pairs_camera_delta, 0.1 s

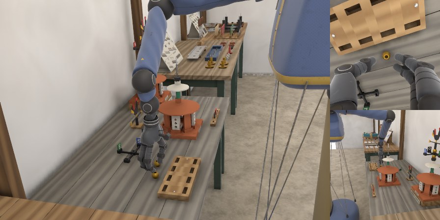R -42 221 1359, 6 92 38, -59 35 -73, 46, tips 0 -35 177, 15 34 178, -15 34 178. Base. Camera 784, -6 -92 -38

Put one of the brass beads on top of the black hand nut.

position x=+1 y=+10 z=+2 rotation rx=-0.6 ry=-1.0 rz=-0.2 grip=+1 thumb thumb_x=+0 thumb_y=+1 thumb_z=+0 index index_x=+0 index_y=+0 index_z=+0 middle middle_x=+0 middle_y=+1 middle_z=+0 | base forward=+0 left=+0 turn_left=+0.0
